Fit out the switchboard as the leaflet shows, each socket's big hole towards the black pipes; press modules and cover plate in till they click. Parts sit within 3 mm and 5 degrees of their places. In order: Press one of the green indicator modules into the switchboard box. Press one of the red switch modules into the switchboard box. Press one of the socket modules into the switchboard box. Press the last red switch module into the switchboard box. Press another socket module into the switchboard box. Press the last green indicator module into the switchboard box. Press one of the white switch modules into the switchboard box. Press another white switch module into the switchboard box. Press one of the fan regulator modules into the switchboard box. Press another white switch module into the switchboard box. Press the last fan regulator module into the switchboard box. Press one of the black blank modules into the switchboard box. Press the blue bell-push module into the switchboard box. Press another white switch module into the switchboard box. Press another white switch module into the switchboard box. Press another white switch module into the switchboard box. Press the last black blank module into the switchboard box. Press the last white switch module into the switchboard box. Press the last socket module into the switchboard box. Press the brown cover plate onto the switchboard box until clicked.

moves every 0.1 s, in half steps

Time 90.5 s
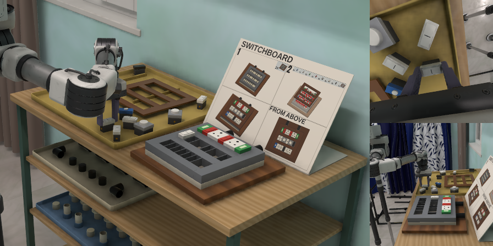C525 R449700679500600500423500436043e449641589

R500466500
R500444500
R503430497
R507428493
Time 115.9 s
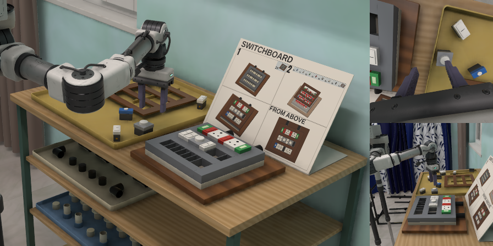C525 R483684670501600500410501543057e448638588

R464530535501536501500e509512513
R478538523501530501500e506518513
R488536514500524500500
R494526505500516500500
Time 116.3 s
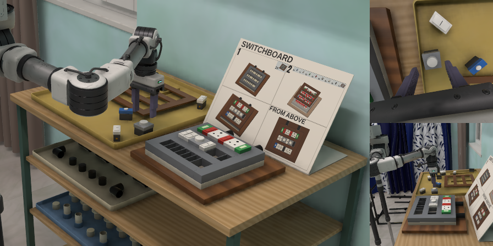C525 R478691675500600500422500562057e450641590

R499514501500508500500
R501506499
hold
hold
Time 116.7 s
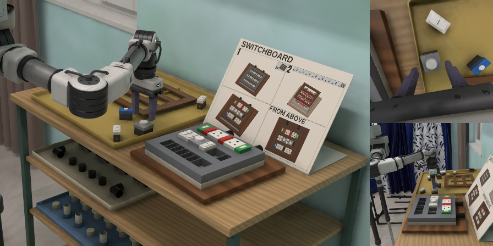C525 R477693675500600500424500565057e449642590

hold
R500506500
R500516500
R500528500
R500534500
